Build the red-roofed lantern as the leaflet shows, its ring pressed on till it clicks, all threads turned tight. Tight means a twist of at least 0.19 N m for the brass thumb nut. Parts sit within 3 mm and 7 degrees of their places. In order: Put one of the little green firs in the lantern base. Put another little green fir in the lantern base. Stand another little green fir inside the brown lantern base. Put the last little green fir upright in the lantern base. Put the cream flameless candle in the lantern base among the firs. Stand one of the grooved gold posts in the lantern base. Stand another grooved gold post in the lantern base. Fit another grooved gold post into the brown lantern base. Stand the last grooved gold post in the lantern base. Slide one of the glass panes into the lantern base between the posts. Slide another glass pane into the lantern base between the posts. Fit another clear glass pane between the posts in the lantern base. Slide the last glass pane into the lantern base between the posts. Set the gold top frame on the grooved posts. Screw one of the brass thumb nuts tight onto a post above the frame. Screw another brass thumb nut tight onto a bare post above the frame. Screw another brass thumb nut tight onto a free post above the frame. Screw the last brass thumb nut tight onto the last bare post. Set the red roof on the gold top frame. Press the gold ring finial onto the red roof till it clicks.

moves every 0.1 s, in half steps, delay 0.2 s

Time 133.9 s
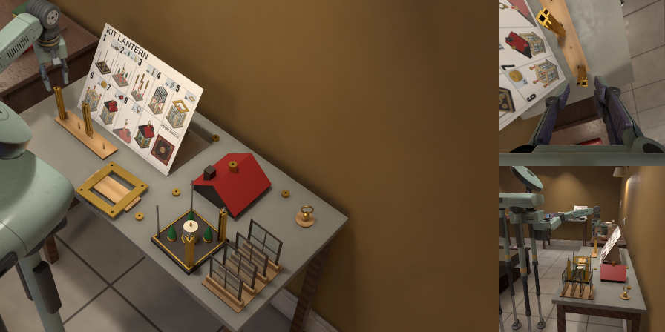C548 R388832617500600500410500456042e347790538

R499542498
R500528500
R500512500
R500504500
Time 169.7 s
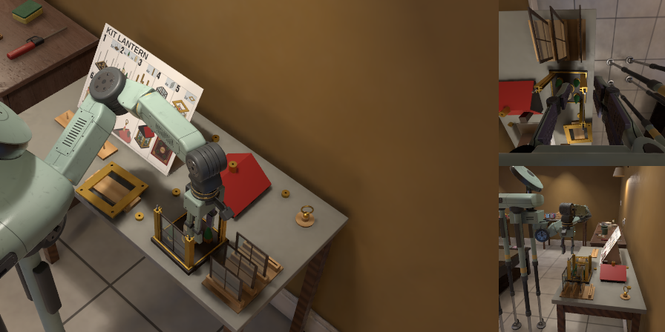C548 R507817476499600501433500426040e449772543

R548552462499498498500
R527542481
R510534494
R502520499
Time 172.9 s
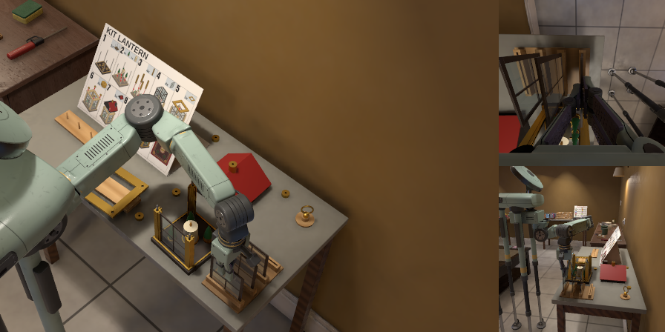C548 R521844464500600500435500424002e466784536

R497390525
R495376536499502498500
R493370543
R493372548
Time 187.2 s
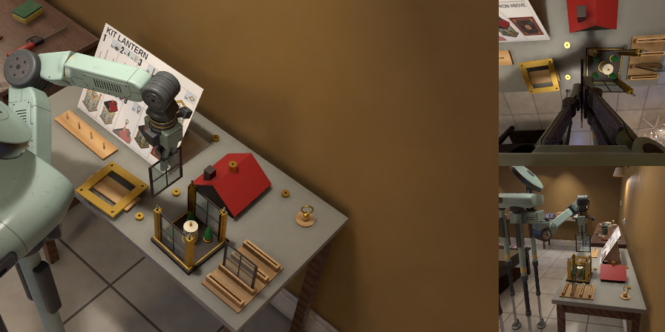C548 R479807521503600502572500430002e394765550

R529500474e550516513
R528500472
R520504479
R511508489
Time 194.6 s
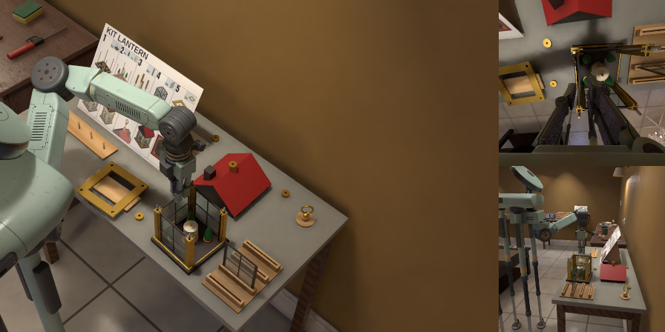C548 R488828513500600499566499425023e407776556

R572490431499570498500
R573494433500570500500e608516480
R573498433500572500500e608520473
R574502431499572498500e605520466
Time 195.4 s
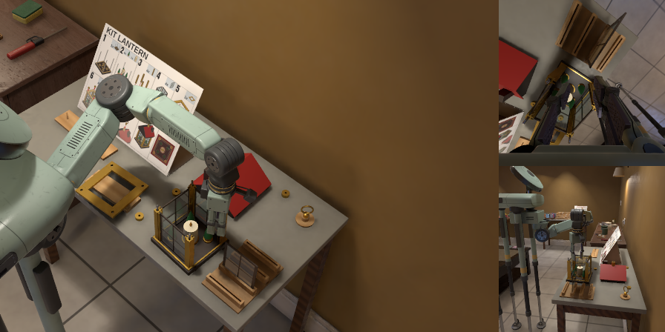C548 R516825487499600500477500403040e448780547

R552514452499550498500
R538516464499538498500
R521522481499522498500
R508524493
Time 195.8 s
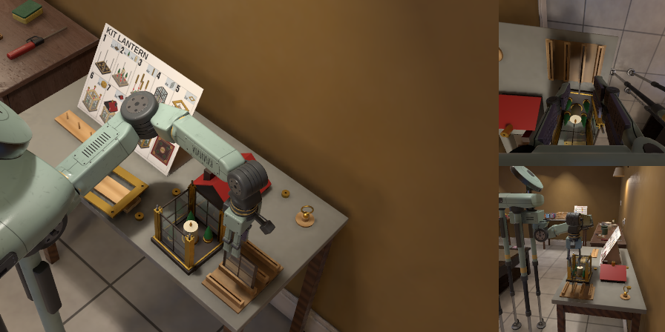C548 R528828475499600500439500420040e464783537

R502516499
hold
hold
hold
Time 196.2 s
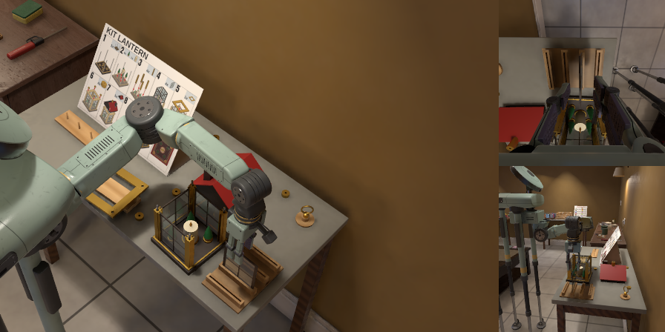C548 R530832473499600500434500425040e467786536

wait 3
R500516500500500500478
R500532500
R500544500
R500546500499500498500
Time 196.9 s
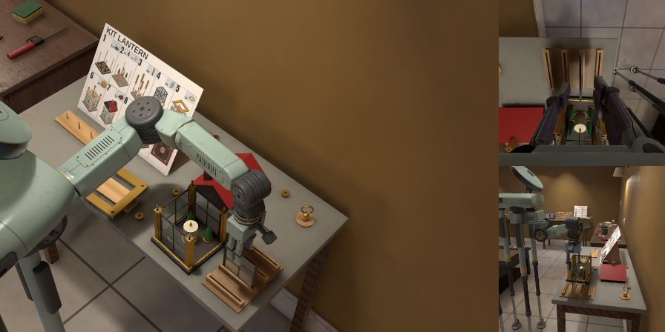C548 R530834473499600500434500424038e467786536

R500538500
R500528500
R500512500
hold
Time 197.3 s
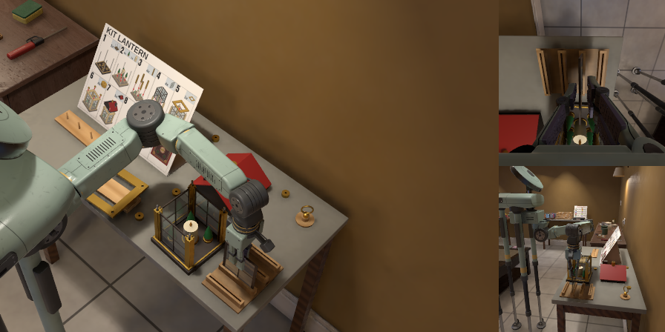C548 R530843473500600500434500424018e467791537

hold
R500500500500500500482
hold
hold
hold
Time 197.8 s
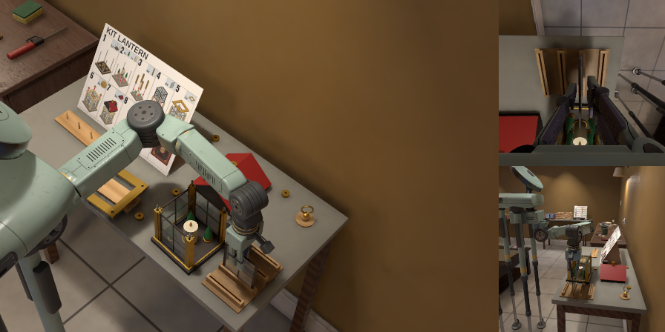C548 R530844473500600500435500424016e467791538

hold
hold
hold
hold
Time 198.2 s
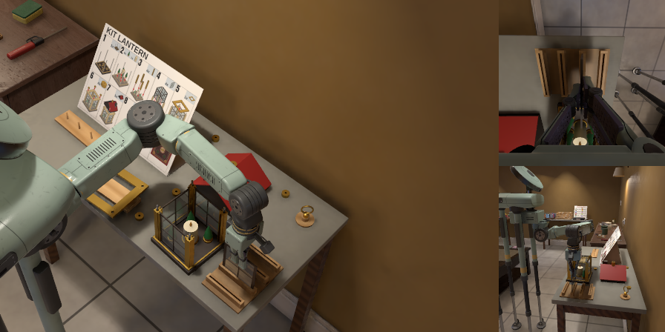C548 R530844474500600500434500424002e467791538

hold
hold
R500480500
R500460500
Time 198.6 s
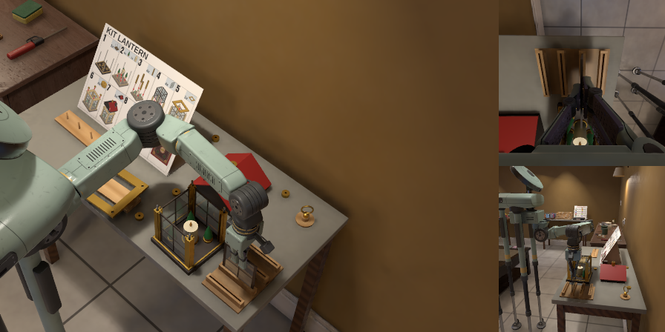C548 R530844473500600500434500424002e467791538

R495448504500488500500
R488446509500472500500
R482446515499452498500
R477448519499438498500
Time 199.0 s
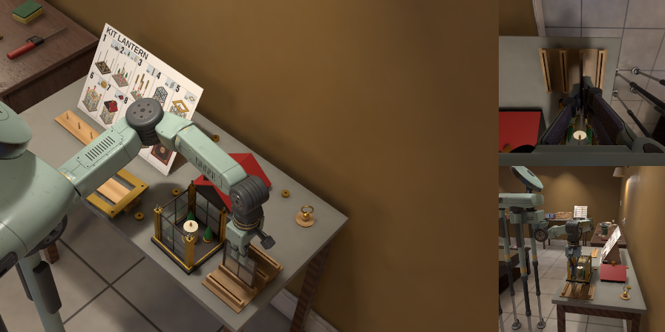C548 R529837474500600500436500423002e466788537

R474448523500430500500
R473446523500428500500
R473446523499428498500e463464510
R473446523499428498500e460460507
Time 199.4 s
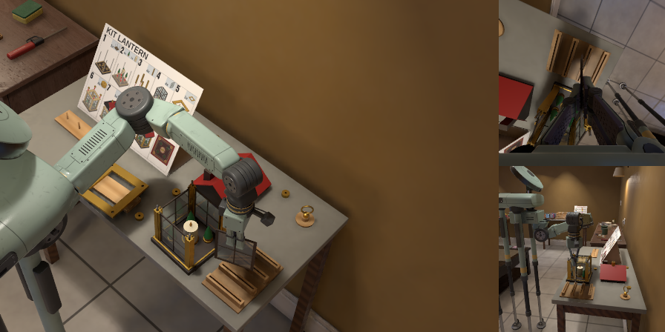C548 R525826477501600500472500404002e460780539

R473448523500428500500e461460504
R474448523500428500500e472478506
R474448523500428500500e472480506
R476454522500434500500e468470501
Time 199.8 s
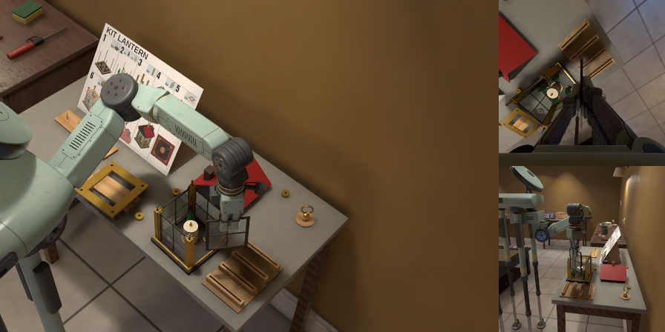C548 R520816482502600500522500403002e452772541

R480462516502446499500e471468498
R485476512502460499500e485490501
R490496508500476500500e498512507
R497512503500490500500e506524510
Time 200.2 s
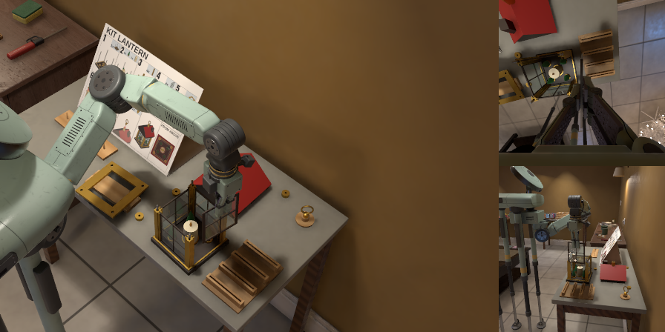C548 R515806486503600502564500423002e446766542

R498512501e507516506
hold
hold
hold
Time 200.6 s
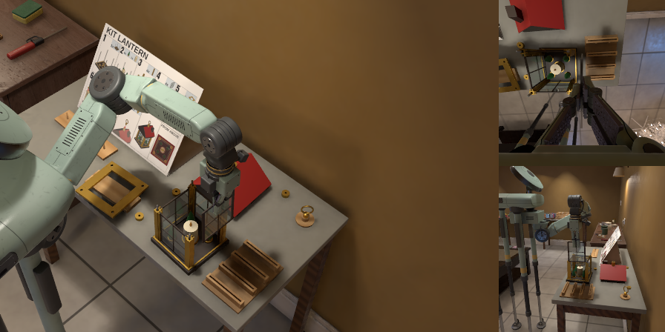C548 R514807488503600502572500430002e446769543

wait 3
R491500510
R481500518501498502500
R473500525
R472500528
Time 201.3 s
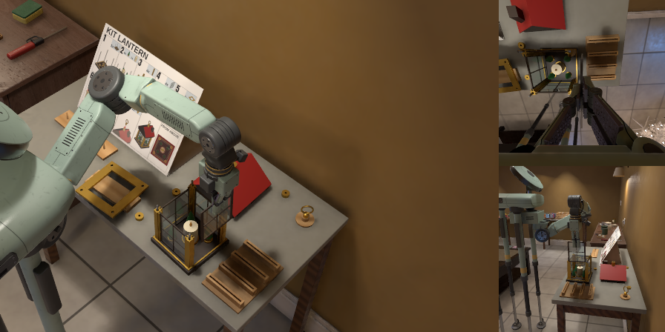C548 R512807489503600503572500430002e445769544

R478504521501500502500
R489508511
hold
hold
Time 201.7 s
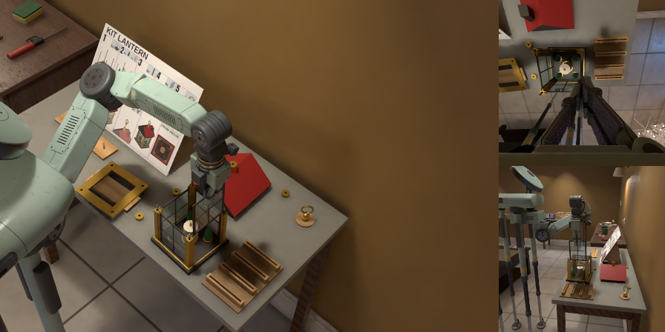C548 R507807493501600503572501431002e440770547

hold
R500500500
R500502500
hold
R498504501
R500504500
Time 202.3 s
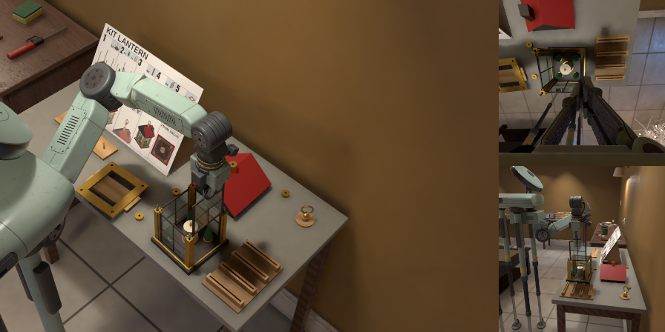C548 R507808493501600503572501431002e440771547

R500504500
R500504500
R497502499
R497502497
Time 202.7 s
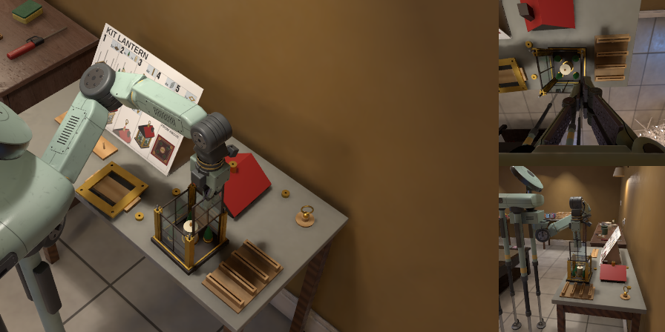C548 R507809493501600503572501431002e439771547

hold
R499502498
R500504500
R500504500
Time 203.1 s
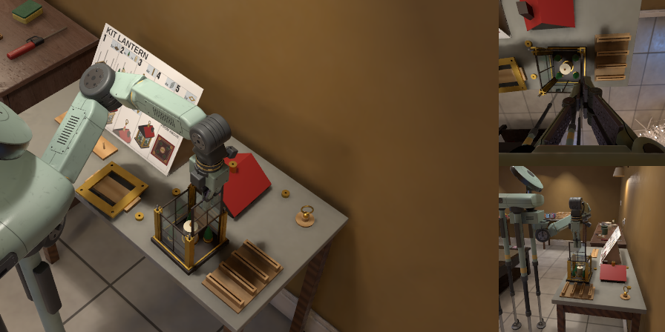C548 R507810493501600503572501431002e439771547

R500504500
R500504500
hold
hold
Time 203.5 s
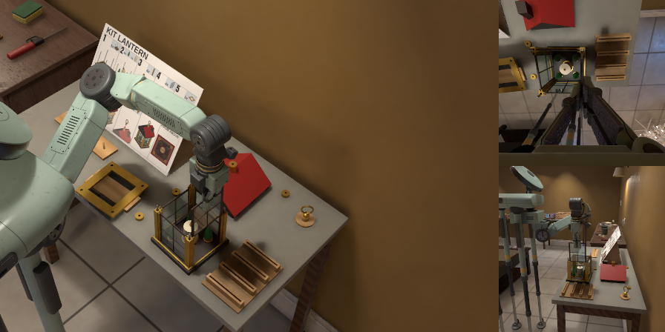C548 R507810493501600503572501431002e439771548

hold
R501512502498500501500
R503524503496500501500
R504536505495500504500
R503544503
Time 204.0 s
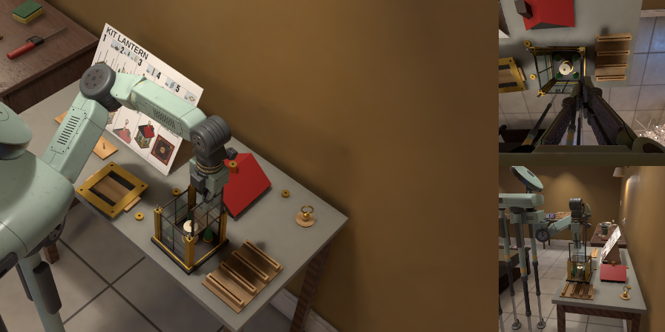C548 R507812493501600503572501431002e439772548

R501564502e504538516
R501580502
R500590500498500501500
R500584500
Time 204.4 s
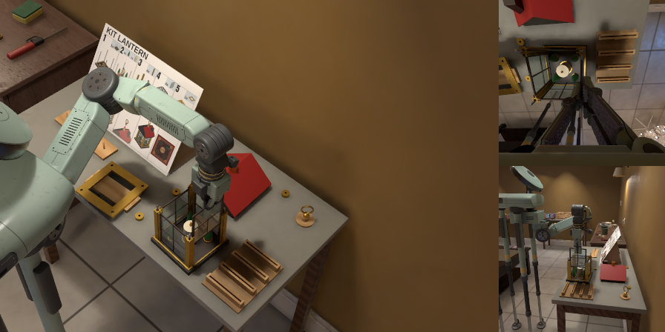C548 R508821494499600501572501431002e440777550

R500562500
R500540500
R500524500
R500518500
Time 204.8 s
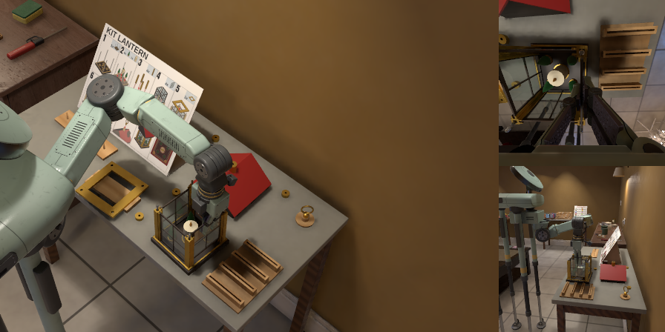C548 R508838494499600500572501431002e441785553

hold
hold
R500502500500500500510
hold
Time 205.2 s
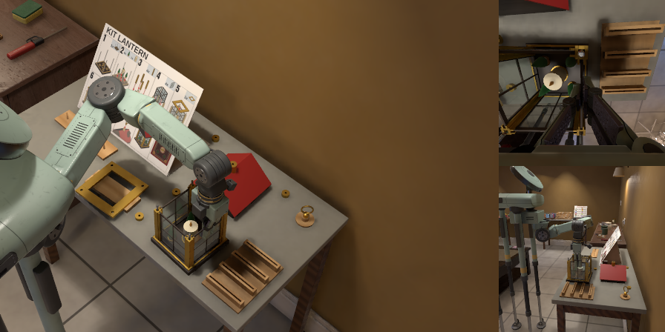C548 R508842494499600500572501431002e441787553

hold
hold
hold
hold
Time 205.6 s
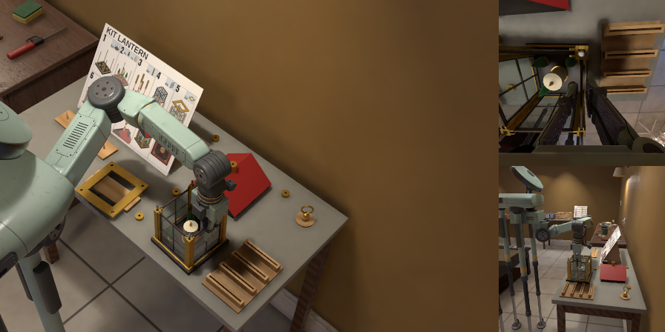C548 R508842494499600500572501431016e441787553

hold
R500480500
R498458501
R497434503500498500500
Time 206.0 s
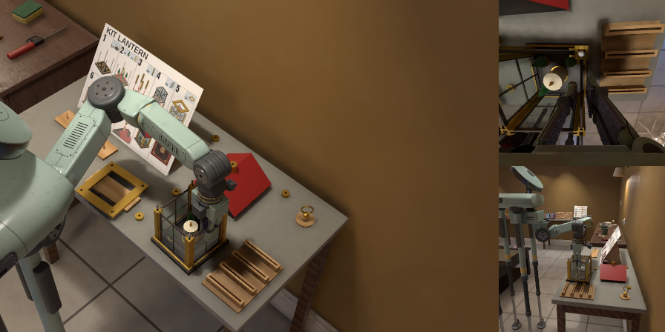C548 R508842494499600500572501431016e441787553

R494428507500494500530
R479440523500482500500
R458460542500468500500e439484515
R434468568500448500500e404488524
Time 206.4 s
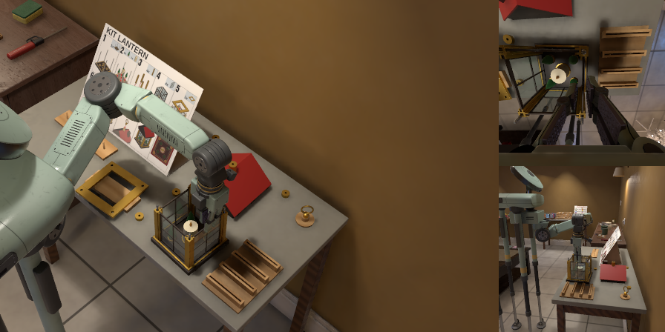C548 R507830495499600500573501432016e439781552

R417468586500436500500e379484521
R411474592500430500500e366484513
R408482594501428502500e362488504
R409500593501428502500e366496496
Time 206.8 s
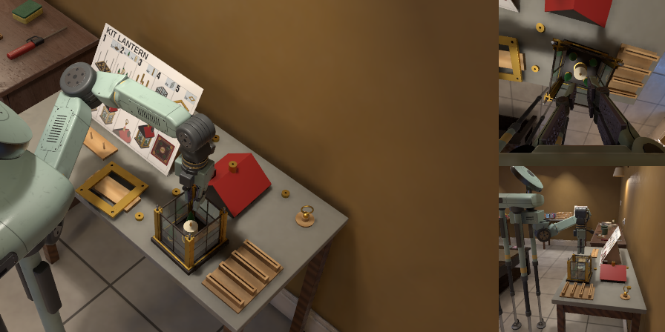C548 R495823507500600500591500459022e421778556

R411516590501428502500e374508491
R412536590500430500500
R415552586500434500500
R419568585501436502500
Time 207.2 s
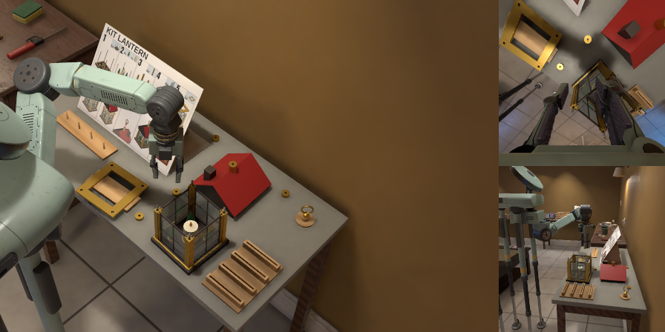C548 R477822526500600500600500510046e393778556

R423576579503438501500
R428578575503442501500e416536472
R429576572500444500500
R438570562500452500500
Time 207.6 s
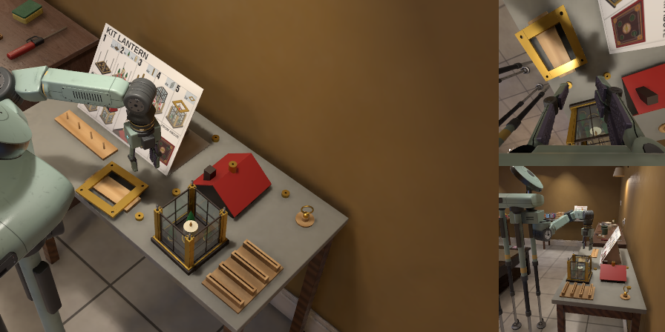C548 R460835543500600500585500553046e370783551

R454558548502464499500
R476542526503480501500
R489532511
R499520503
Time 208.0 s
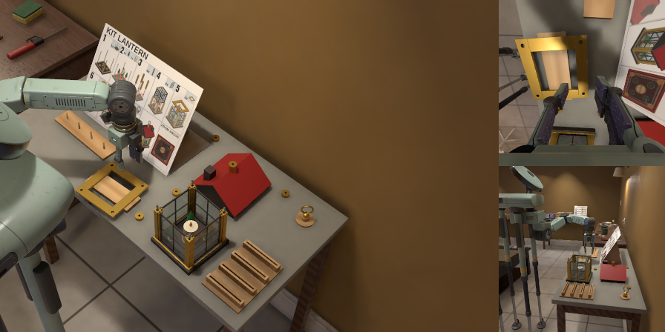C548 R448849556501600500562500578046e357790546

hold
hold
hold
hold
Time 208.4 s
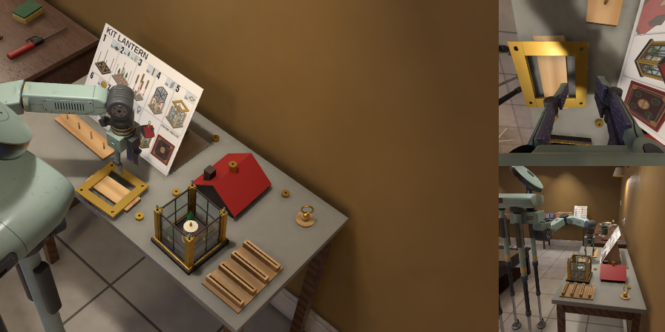C548 R446854558500600500559500581046e357792546

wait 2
R499516498500500500488
R497534499
R497550499497500499500
R498552501
R498544501
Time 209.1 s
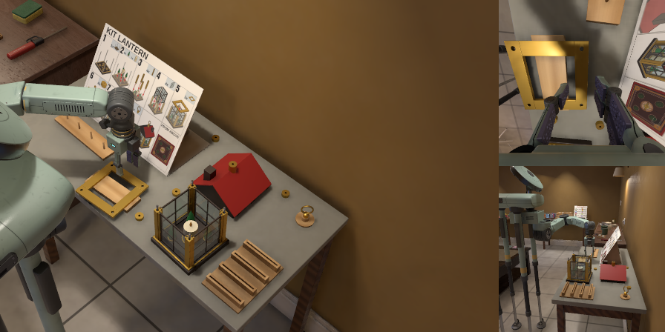C548 R446857557500600500559500580042e357793546

R500528500
R500514500
hold
hold
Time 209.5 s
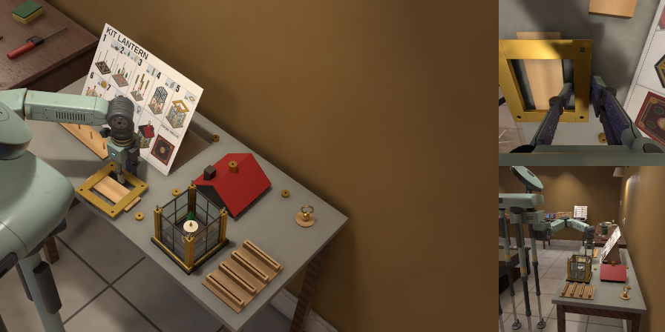C548 R446866557500600499559500580034e356797547

R500500500500500500480
hold
hold
hold
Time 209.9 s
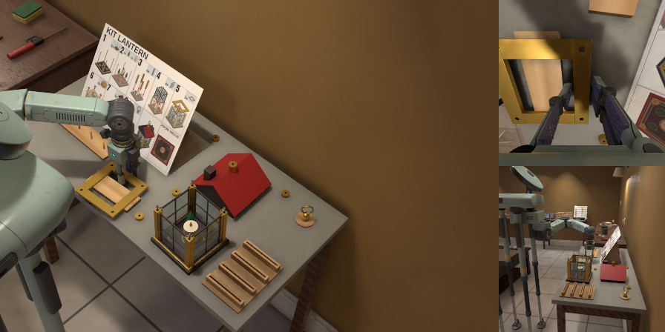C548 R446866557500600499559500580032e356798547

hold
hold
hold
hold
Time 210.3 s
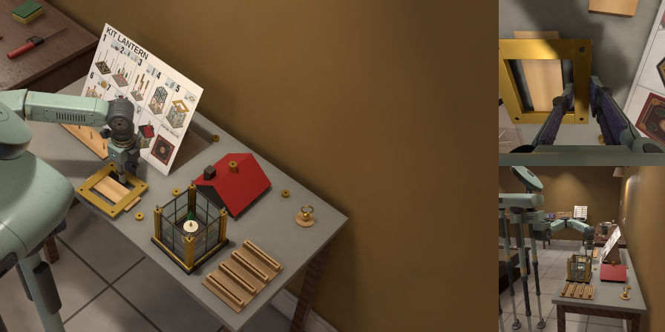C548 R446866557500600499559500580025e356798547

R501482497
R504462494500504500500e504488500
R518440480500516500500e517476506
R536428465498528501500e532470516
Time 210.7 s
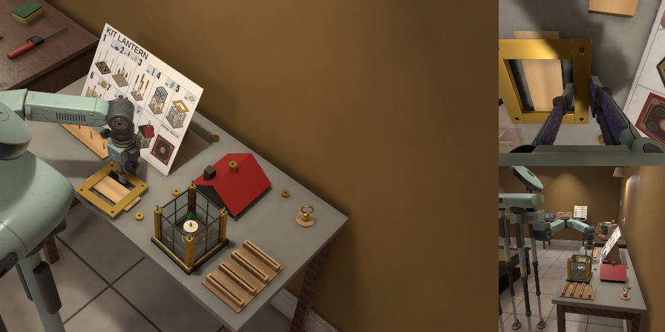C548 R446865557501600499559500580025e356797547

R550418451499538503500e547462522
R557410442501544502500
R563404435500548500500
R563404435498550501500
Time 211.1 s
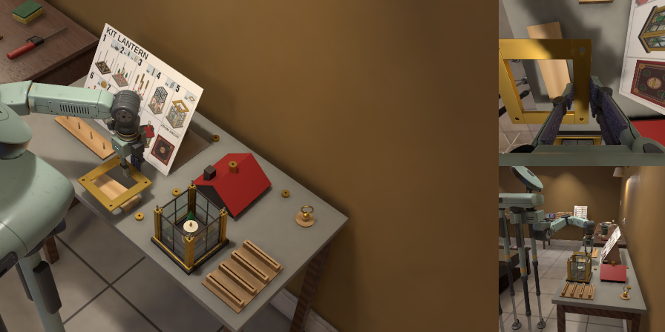C548 R452851551500600500572500569025e362791549

R564408437498550501500
R567412434498552501500
R571422428498556501500e599468518
R575436422498560501500e609476516
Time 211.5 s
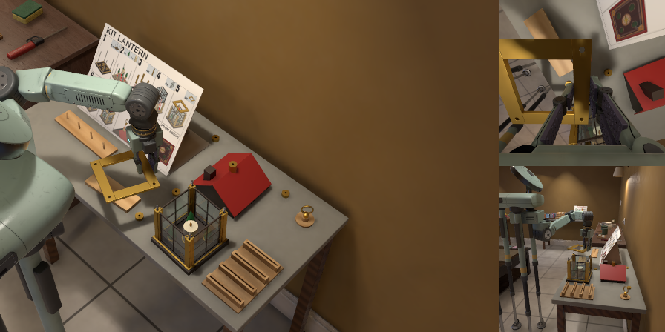C548 R465832538500600500592500539025e377782553

R581454415500564500500e618482512
R585474414500566500500e626488505
R588494410500568500500e633498500
R588508410498568501500
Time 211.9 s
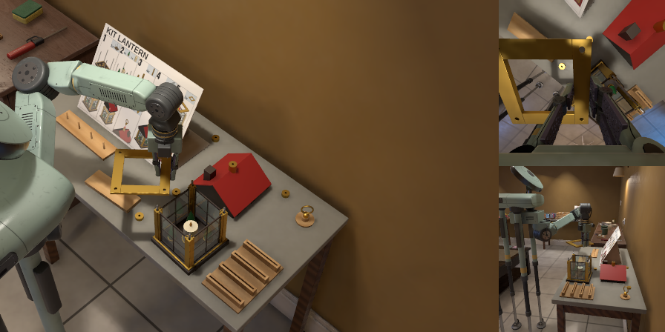C548 R480818522499600500600501498025e399776556

R581516415498564501500
R576518424499558498500
R561520440499546498500
R540522459499532498500
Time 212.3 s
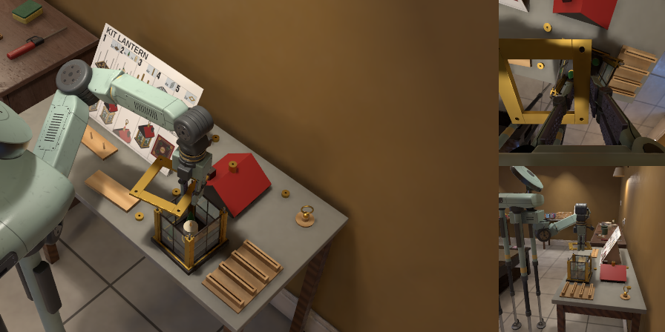C548 R498819503499600500587501452025e426776554

R522524479500518500500
R508526493
R501516502
R498506501
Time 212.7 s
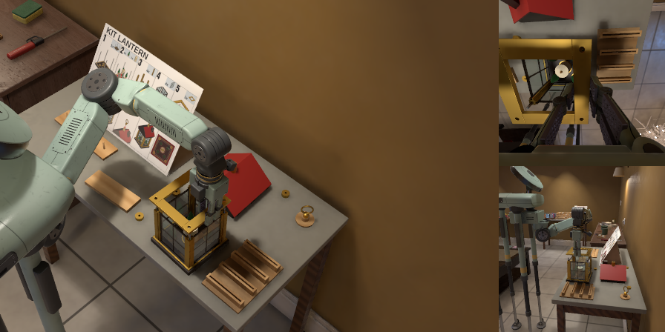C548 R507823494499600500572500431025e439778551

hold
R500498500
hold
hold
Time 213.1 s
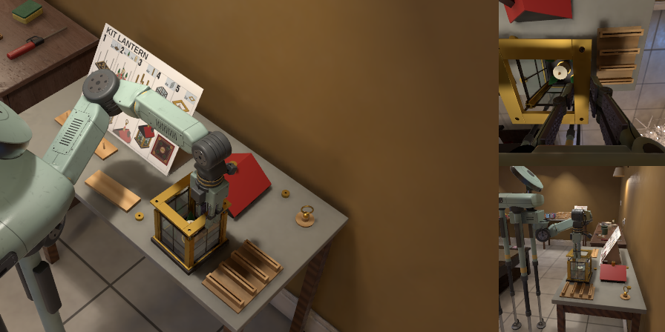C548 R507826494500600500572500431025e439779551

hold
R500500500
R500504500
R500508500
R500510500
R500510500
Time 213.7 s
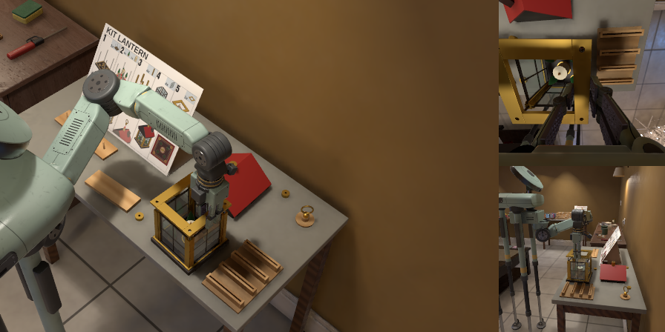C548 R507826494499600500572500431025e439779551

R500508500
R500508500
R500510500
R500510500e503512503
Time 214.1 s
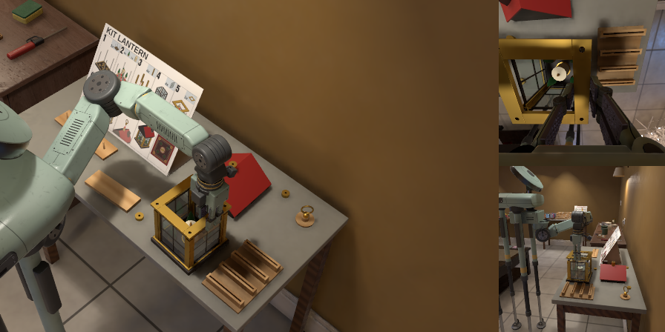C548 R507829494500600500572500431025e439780552

R500510500
R500510500
R500510500
R500508500
